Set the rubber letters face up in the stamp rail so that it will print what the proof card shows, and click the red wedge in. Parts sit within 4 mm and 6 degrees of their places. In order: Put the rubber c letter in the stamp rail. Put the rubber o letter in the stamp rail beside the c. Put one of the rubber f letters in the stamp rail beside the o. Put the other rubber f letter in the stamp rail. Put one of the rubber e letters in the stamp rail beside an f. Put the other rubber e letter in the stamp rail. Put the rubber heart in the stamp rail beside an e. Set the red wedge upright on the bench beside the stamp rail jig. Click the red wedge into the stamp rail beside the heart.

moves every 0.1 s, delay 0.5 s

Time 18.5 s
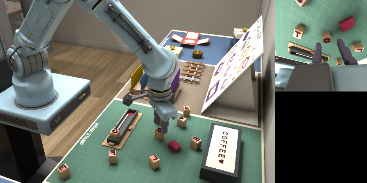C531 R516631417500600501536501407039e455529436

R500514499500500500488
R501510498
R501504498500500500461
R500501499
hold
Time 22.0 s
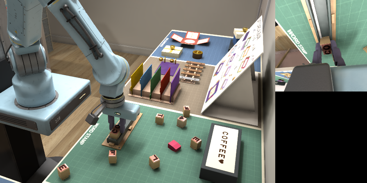C531 R482635415498600501594502465023e433521430

R500485502
R507481506500502499500
R517482511500506499500
R530485519500514500500
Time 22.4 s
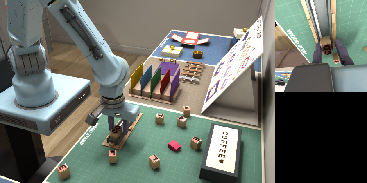C531 R482635415498600501594502465034e433521430

R541489524500523500500
R547493526500529500500
R548496526500531500500
R548498526500532499500
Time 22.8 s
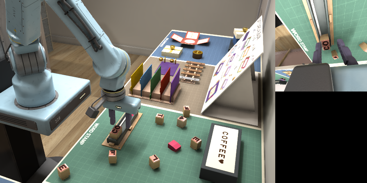C531 R484628417499600501593501463039e431518433

R547500525500532499500e533513513
R548501525500532500500e534515513
R549503524500532500500
R548506524500530500500
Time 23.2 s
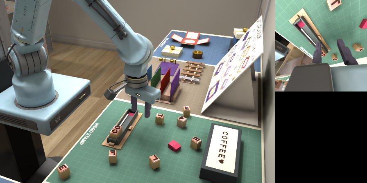C531 R502624426499600501574501433039e440519439

R545508522500526500500
R537511518500518500500
R526513513500510499500
R513510506
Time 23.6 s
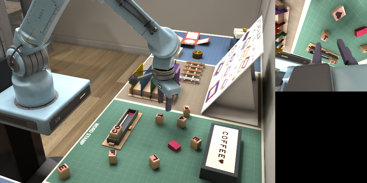C531 R520624436500600501540501408039e455524445

R505506502
R501502500
hold
hold
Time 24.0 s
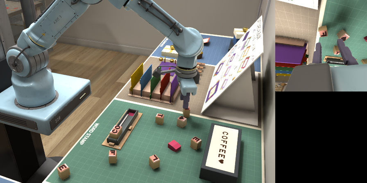C531 R541628446500600501502501400039e470534451

hold
hold
R500506500
R500512500500500501500
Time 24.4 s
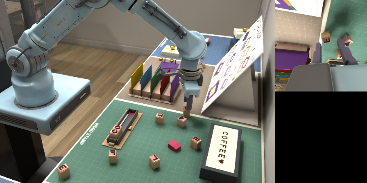C531 R543630447501600501501501400039e473537452

R500516500
R500515499500500500488
R499510498
R500505498500500500463
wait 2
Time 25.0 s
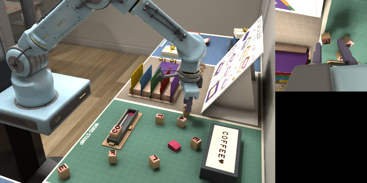C531 R543632447501600501501501400039e474538452

hold
R499500500
R498494500
R493486498500498500500
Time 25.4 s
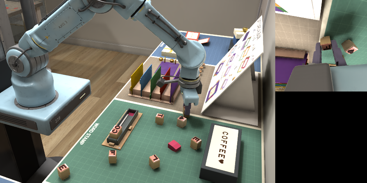C531 R543637446500600501501501400024e476540451

R479481492499491500500
R465480486500484500500
R456482483500476500500
R452486481500469500500
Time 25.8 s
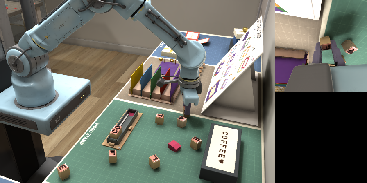C531 R543637446500600501501501400023e476540451

R450489479500466500500
R450492478500466500500
R449495478500465501500
R449497477500465501500
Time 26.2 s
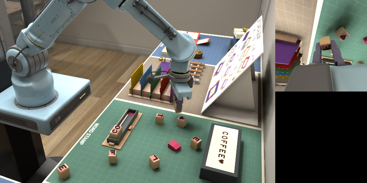C531 R532629442500600501518501402023e468532449

R451501476500467500500
R454505476500470500500
R464511480500480500500
R476514486500490500500
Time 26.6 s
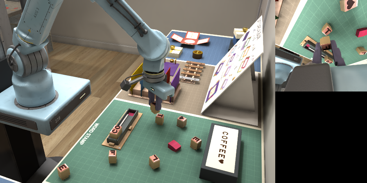C531 R510625433501600500563500423023e450522443

R488512492500496501500
R495507496
R499503499500500500500
R500501500
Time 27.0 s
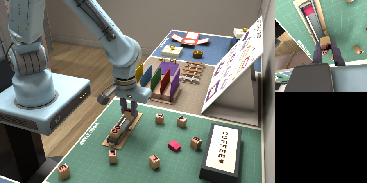C531 R490626423500600500591500459023e435517437

hold
hold
hold
R499503499
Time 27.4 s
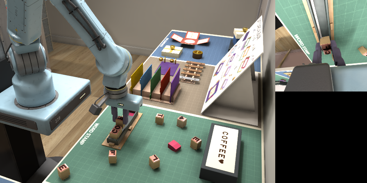C531 R485630420500600501593501464023e433518434

R499506498500500501500
R499508498
R499509499
R499508499
R500505499500500500511
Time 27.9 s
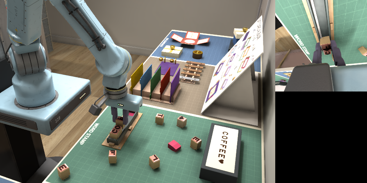C531 R485631420500600501593500464023e433518434

hold
R500500500
hold
R500499500500500500505
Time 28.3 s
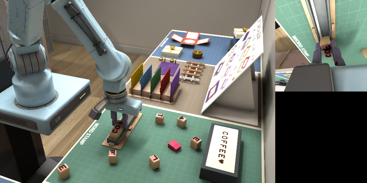C531 R484634420499600501593501464023e434520432

R499494500
R498487499500501500500
R497483493500507500500
R497484485500515500500
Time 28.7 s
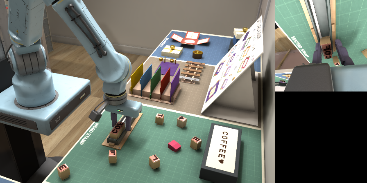C531 R484635419499600501593501464034e435520432

R498488477500528500500
R499493473500538500500
R501498472500543499500
R501500471500545500500
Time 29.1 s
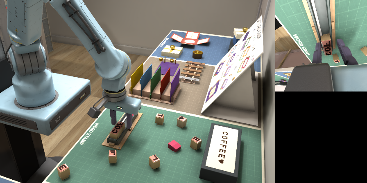C531 R484632419499600501593501464039e433519433

R501502471500543500500
R502503471499540500500
R501506475499530500500e507509490
R501508481500518500500
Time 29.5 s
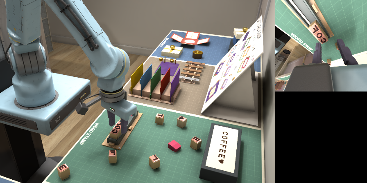C531 R483627409500600501567501426039e431517434

R500507489500509500500
R500504496
hold
R500501500
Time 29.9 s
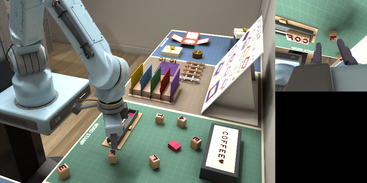C531 R483628397500600500511500401039e435520432

hold
hold
hold
R500506500
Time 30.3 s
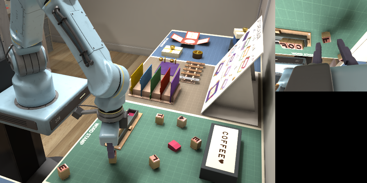C531 R484630393500600501499501400039e436523428

R500512499
R500515499
R500515499500499500488
R500510498
R499505498500500500461
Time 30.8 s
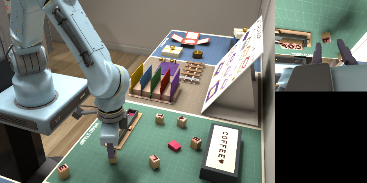C531 R484631393500600500499500400039e436523428

R499501499
hold
hold
R500500500
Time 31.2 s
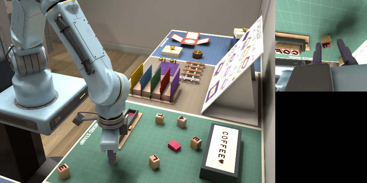C531 R484636392500600500500500400039e438526426

R501494501
R501487504500503500500
R504479512500514500500
R507476520500526500500
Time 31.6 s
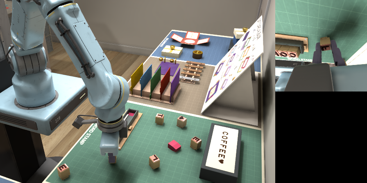C531 R483637392500600500500500400023e439526425

R508477525500536500500
R508481525501542501500
R509484525501545500500
R509487526500545500500
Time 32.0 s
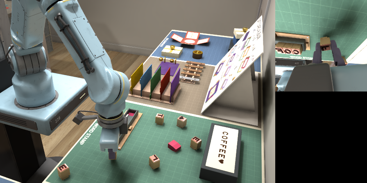C531 R484634393500600500495500400023e438525426

R508489526500545500500
R508490526501546500500
R507493527501546500500
R506499527500545501500
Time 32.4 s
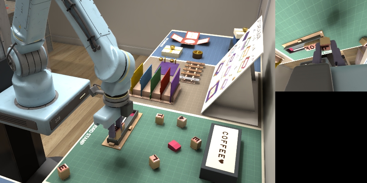C531 R487625402500600500450500413023e440518439

R504510523500543501500
R502520519500538500500
R500524508500524500500
R498523500500511500500
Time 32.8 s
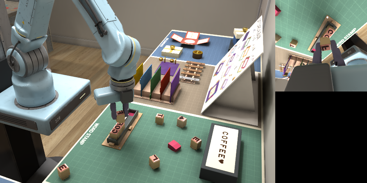C531 R491620415501600501404501472023e442515451

R498515496
R499507498
hold
hold
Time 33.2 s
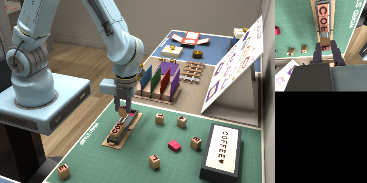C531 R492625424500600500405500530023e447515459

hold
hold
hold
R500503499501501500500
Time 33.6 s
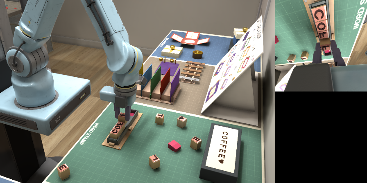C531 R492631423500600500406500535023e451517457

R500507499
R500510499501500500500
R499510499
R499507498
R500504498500500500511
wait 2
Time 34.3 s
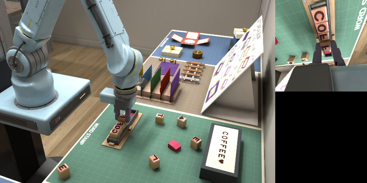C531 R492633423500600501407499536023e452518456

hold
R500499500500500500505
R500493500
R501487498500501500500
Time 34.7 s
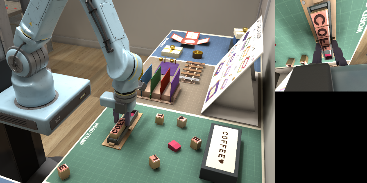C531 R492635422500600502407499536031e454520454

R497483492500503500500
R491481484500508500500
R483484474500521500500
R477489467500533500500
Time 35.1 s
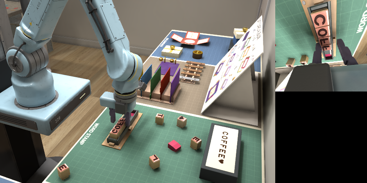C531 R492635422500600502407499536039e454520454

R473494466500540500500
R472496466500544500500e496501491
R472498467500544501500e499502490
R472499467500545501500e502504490
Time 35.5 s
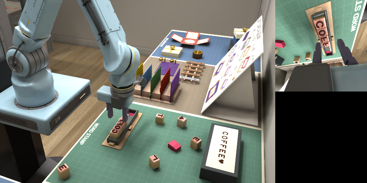C531 R490628419500600502409499541039e450517455

R472499468499545501500e504505491
R471501469499545501500
R471502470500545501500
R471503471500544501500
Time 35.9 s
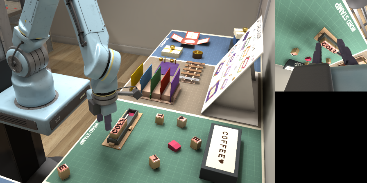C531 R479625405501600502445499583039e447517452

R471506471499542501500
R471508471499538501500
R478510476500525500500
R484511483500513500500
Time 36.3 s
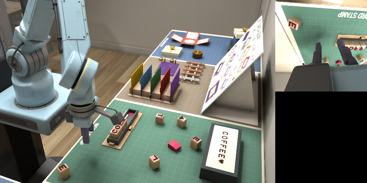C531 R465625389500600501518499598039e448519448

R492509492499505500500
R498506497
R500502500500500500500
hold
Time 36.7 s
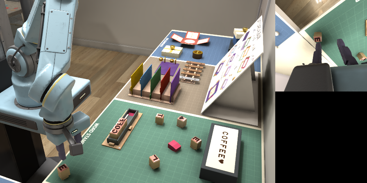C531 R453627377499600501570500571039e452524441

R500500500
hold
hold
R501506500500499500500
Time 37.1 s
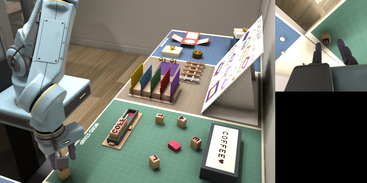C531 R450631374499600501575500566039e453528436

R501511500500499499500
R501515500
R500514500500500500488
R501509501
R501504501500500500463
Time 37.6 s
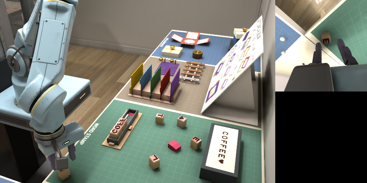C531 R450631374499600501575500566039e454528436

R501502501
hold
hold
R501500500
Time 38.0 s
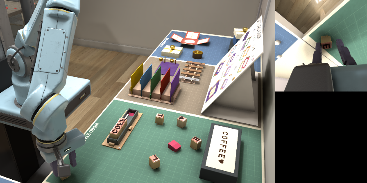C531 R450637374500600501575500567033e455530433

R502494502500499500500
R504487506500497500500
R512481517500488500500
R522479528500477500500
R528482534500465500500
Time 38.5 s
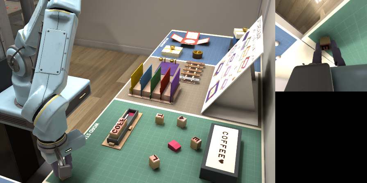C531 R450637374500600501575500566023e455531433

R530486535500457500500
R530489535500454500500e484483520
R530490537501453500500e485485517
R530492537501454499500
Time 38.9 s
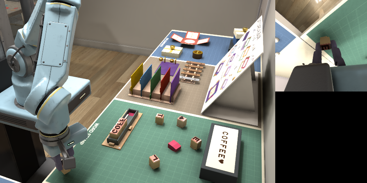C531 R453632377500600501569500572023e454527437

R531493539500453500500
R530494539500454500500
R530495540500454500500
R530497541500455500500
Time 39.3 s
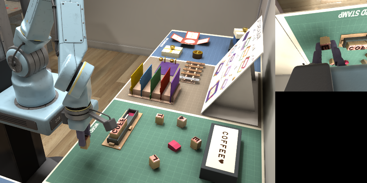C531 R466626392500600500516500599023e449519449

R529500541500459500500
R526505536501470500500
R521510529501482500500
R511516514500492500500
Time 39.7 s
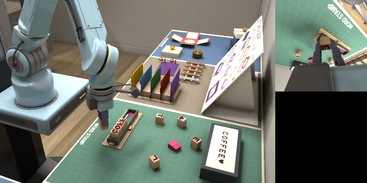C531 R479623409500600500448500586023e445515456

R502520501
R499516496
R499508498
hold
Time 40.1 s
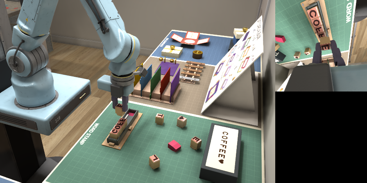C531 R491623425500600500410500543023e446514461

R500501499
R500500499
hold
hold
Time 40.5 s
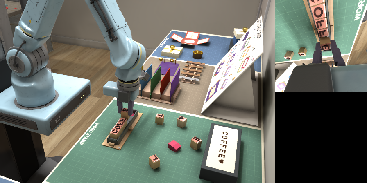C531 R494630428500600500407499536023e451517460

hold
R500503499500499500500
R500507498
R500509498
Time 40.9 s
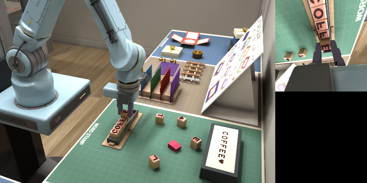C531 R494631428500600500407500536023e452517459

R499509499
R499507499
R499504499500500500511
R500502499
hold
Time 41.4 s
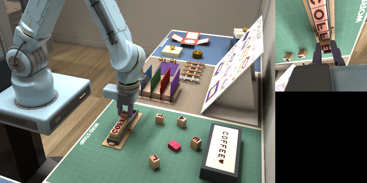C531 R494632428500600500406500535023e452518459

hold
R500498500500500500505
R501492500
R503484499
